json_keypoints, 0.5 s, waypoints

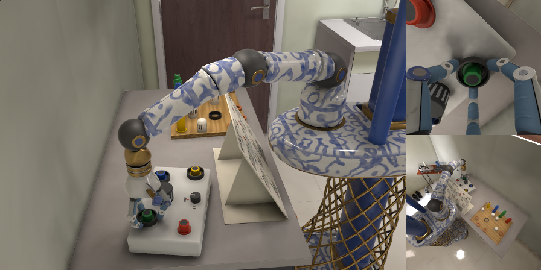R 618 304 874, -1 0 -100, 100 -3 -1, 50, tips 0 -33 146, 28 15 146, -29 16 146. Base. Camera 494 1039 1552, -4 -86 -51, -100 6 -3
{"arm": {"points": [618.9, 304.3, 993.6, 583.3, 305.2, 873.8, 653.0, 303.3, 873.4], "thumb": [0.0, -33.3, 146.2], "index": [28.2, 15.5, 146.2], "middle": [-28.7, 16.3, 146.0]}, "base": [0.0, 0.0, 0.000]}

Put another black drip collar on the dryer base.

{"arm": {"points": [618.7, 304.5, 993.4, 576.1, 305.5, 873.6, 659.9, 303.3, 873.1], "thumb": [0.0, -40.8, 146.3], "index": [35.2, 19.6, 146.5], "middle": [-34.8, 19.6, 146.2]}, "base": [0.1, -0.1, 0.000]}
